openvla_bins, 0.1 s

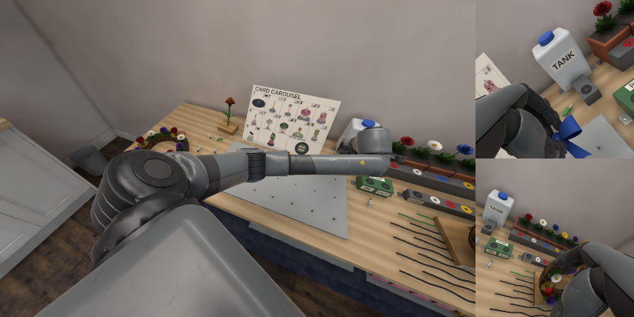R 552 121 197, 0 64 77, 71 -54 46, 96, tips 17 -13 122, 29 106 123, 6 107 125, -18 107 121. L 434 8 645, 1 64 77, -39 71 -59, 12, tips 16 -33 123, 25 -63 125, 6 -61 124, -14 -43 56. Base. Head 45 50. Camera 648, 0 -64 -76

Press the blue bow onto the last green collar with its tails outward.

128 128 128 128 128 128 255 128 128 128 128 128 128 128 128 128 128 128 128 113 119 122 128 128 129 0 128 128 128 128 128 128 128 128 127 128 128 128 128 128 128 128 128
